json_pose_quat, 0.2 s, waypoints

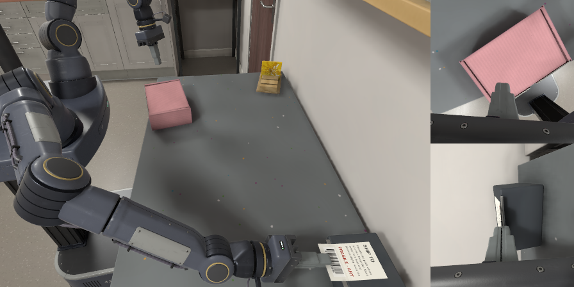R 677 -624 82, 98 -13 -18, -18 2 -98, 0. L 379 184 188, 11 -18 -98, -55 -83 8, 0. Base. Camera 431 -831 629, 12 74 -66, 98 -18 -3
{"right": {"position": [0.677, -0.624, 0.082], "rotation": [0.422, -0.507, 0.577, -0.481], "gripper": 0.000}, "left": {"position": [0.379, 0.184, 0.188], "rotation": [0.068, 0.954, -0.282, 0.080], "gripper": 0.000}, "base": [0.000, 0.000, 0.000]}

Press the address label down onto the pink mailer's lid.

{"right": {"position": [0.675, -0.624, 0.085], "rotation": [0.419, -0.509, 0.579, -0.479]}, "left": {"position": [0.379, 0.183, 0.188]}}
